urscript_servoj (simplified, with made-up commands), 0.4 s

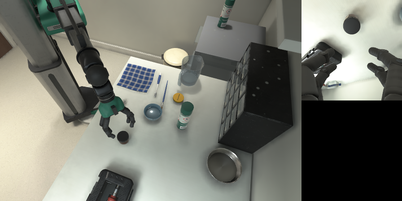R joints 87 122 122 2 -65 -96, 101 -824 161, 6 -41 -91, 99 15 0, 69, tips 18 -42 147, 18 43 147, -18 42 146, -18 -42 147. Torso joints 815. Camera 75 -1172 851, 24 50 -83, 91 -42 0
servoj([1.5196, 0.122, 0.122, 0.0413, -1.1422, -1.6795])
rq_move(116)
set_thumb([0.018, -0.042, 0.147])
set_index([0.018, 0.043, 0.147])
set_middle([-0.018, 0.042, 0.146])
set_ring([-0.018, -0.042, 0.147])
set_torso([0.815])

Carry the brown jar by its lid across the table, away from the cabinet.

servoj([1.5195, 0.123, 0.123, 0.0397, -1.1506, -1.6788])
rq_move(117)
set_index([0.018, 0.042, 0.147])
set_torso([0.822])
